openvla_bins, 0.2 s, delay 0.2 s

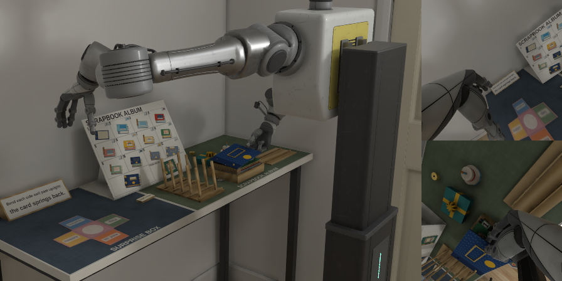R 149 31 2268, -62 44 -65, 2 84 54, 0, tips 17 41 134, 25 58 135, 8 57 135, -11 47 61. L -372 -41 1615, -1 96 29, 78 18 -59, 104, tips 9 10 133, 25 -112 135, 6 -113 135, -11 -113 131. Base. Camera 766, 0 -96 -29

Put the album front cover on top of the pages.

128 128 128 128 128 128 26 127 122 128 128 133 128 128 135 128 128 128 130 128 128 128 128 128 128 255 128 128 128 128 128 128 128 128 128 128 128 128 128 128 128
